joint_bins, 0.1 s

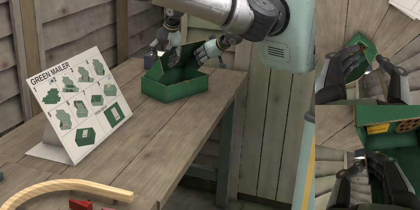R joints 111 5 -131 125 -78 -48 132, 552 -97 143, 79 -6 -61, 10 99 3, 0, tips 0 -10 144, 23 4 145, 0 5 146, -23 6 146. L joints 119 52 -112 131 -65 -7 27, 502 185 213, 38 -16 -91, 73 66 19, 40, tips 0 30 145, 23 -28 147, 0 -28 147, -23 -28 146. Torso joints 725. Base. Camera -632 1334 702, 66 -65 -39, -70 -71 1

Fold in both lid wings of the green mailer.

128 128 128 128 128 128 128 0 128 128 128 128 128 128 128 128 128 128 128 128 130 131 131 128 129 136 100 81 128 128 128 128 128 128 128 128 128 128 128 128 128 128 128 128
